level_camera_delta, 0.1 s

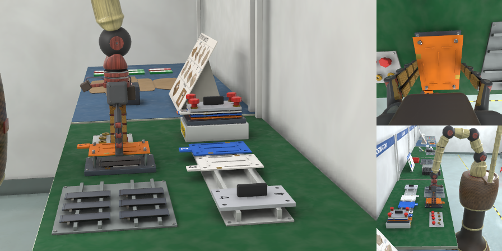R -193 421 1609, -1 100 0, 11 0 -99, 115. Base. Camera 1277, -1 22 97, 100 2 0

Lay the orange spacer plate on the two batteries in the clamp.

R500508500500500500490 B500500500
